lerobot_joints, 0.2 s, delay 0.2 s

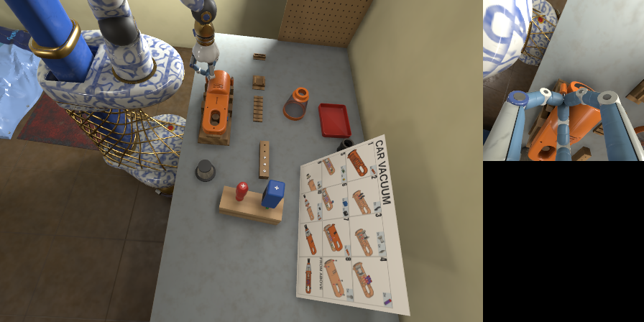R joints 71 11 74 142 -19 37 19, 332 -7 868, 0 0 -100, 100 -3 0, 3, tips 0 -9 132, 8 5 132, -8 4 132. Torso joints 470. Base. Camera 433 -708 1582, 6 44 -90, 100 4 8
{"j1.pos": 71.0, "j2.pos": 11.3, "j3.pos": 73.7, "j4.pos": 141.5, "j5.pos": -18.7, "j6.pos": 37.0, "j7.pos": 19.5, "grip.pos": 2, "thumb_x.pos": 0.0, "thumb_y.pos": -9.4, "thumb_z.pos": 132.5, "index_x.pos": 8.1, "index_y.pos": 4.9, "index_z.pos": 132.2, "middle_x.pos": -8.3, "middle_y.pos": 4.4, "middle_z.pos": 132.2, "t1.pos": 470.3, "forward.pos": 0.0, "left.pos": 0.0, "turn_left.pos": 0.0}

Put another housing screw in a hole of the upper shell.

{"j1.pos": 69.3, "j2.pos": 11.9, "j3.pos": 72.1, "j4.pos": 142.1, "j5.pos": -20.2, "j6.pos": 35.6, "j7.pos": 21.0, "grip.pos": 0, "thumb_x.pos": 0.0, "thumb_y.pos": 4.6, "thumb_z.pos": 120.5, "index_x.pos": -7.9, "index_y.pos": -6.0, "index_z.pos": 116.2, "middle_x.pos": 9.7, "middle_y.pos": -4.6, "middle_z.pos": 116.2, "t1.pos": 470.3, "forward.pos": 0.0, "left.pos": 0.2, "turn_left.pos": 0.0}
